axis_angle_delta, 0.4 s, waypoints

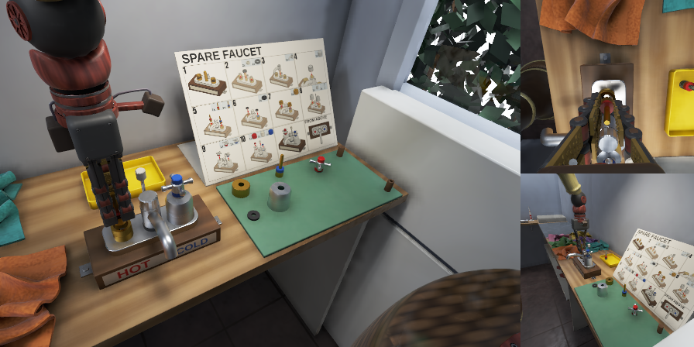R 442 385 983, 1 0 -100, 93 36 0, 18. Camera 57 256 1350, 76 -20 -62, -19 -98 9

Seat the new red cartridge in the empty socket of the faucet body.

position: -0.1 -0.1 -0.4; rotation: 0.39 -0.92 0.00 6.2; gripper: 1.2
